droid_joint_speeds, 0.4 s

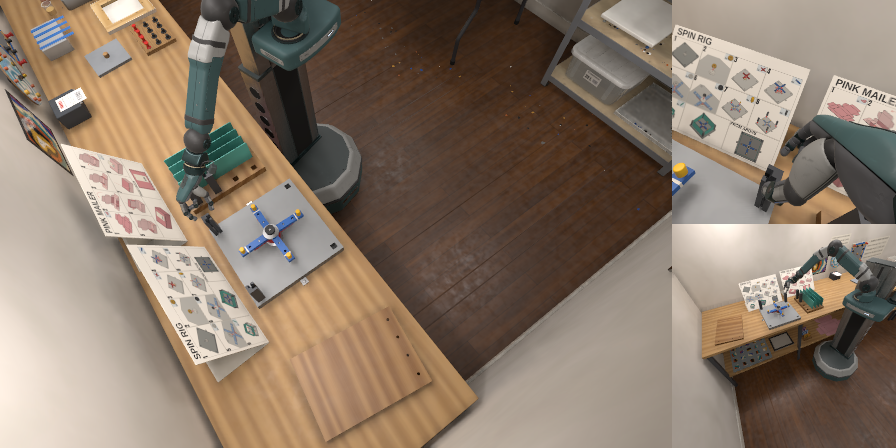R joints 76 52 84 1 38, 260 -682 972, 41 -11 -91, -27 -96 -1, 29, tips 15 16 124, 15 76 125, 6 44 74. Torso joints 722. Base. Camera 1030 -798 2100, -32 28 -90, 77 64 -8

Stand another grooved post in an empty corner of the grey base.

[0.16, -0.41, 0.66, -0.17, -0.27, 0.72, 0.000, -0.004, 0.000, 0.000, 0.005, 0.000, 0.000, 0.000, 0.001, 0.000, 0.000, 0.000, 0.000]
